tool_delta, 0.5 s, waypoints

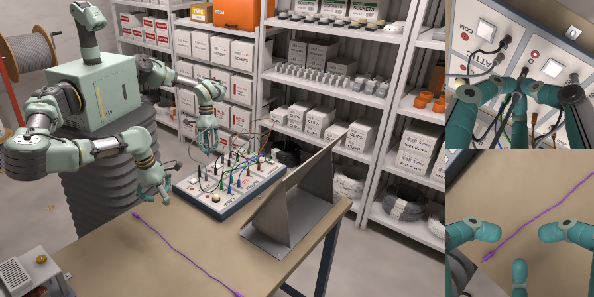R -207 692 860, 19 98 9, -40 16 -90, 43, tips 0 -30 133, 26 15 132, -26 15 132. L -68 695 1180, 2 97 -25, -23 25 94, 7, tips 0 10 146, 10 -6 146, -11 -6 146. Base. Camera 841, -1 50 86, 100 1 0

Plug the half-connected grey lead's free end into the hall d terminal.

R478540591479488542501t500500500i500500500m499501500 L496521548499497493502t500482489i477513483m523513484 B500500500
